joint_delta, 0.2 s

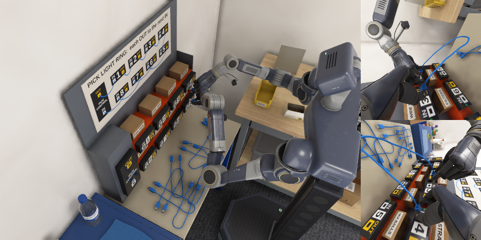R joints 50 63 -66 87 80 -58 -82, 619 -171 266, 71 0 -70, 0 100 0, 3, tips 16 34 124, 17 59 126, 7 45 62, -10 43 55, -22 42 51. L joints 10 57 -52 93 41 -68 -48, 569 -64 297, 71 0 -70, 0 100 0, 3, tips 15 -35 124, 15 -61 126, 7 -45 63, -10 -43 56, -22 -42 51. Torso joints 654. Base. Camera 193 839 1280, 30 -58 -76, -89 -46 1

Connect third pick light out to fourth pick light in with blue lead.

R498497509487518498481497t502516495i503482494m500500500r500500500l500500500 L500500500500500500500497t501483494i503516494m500500500r500500500l500500500 B500500500
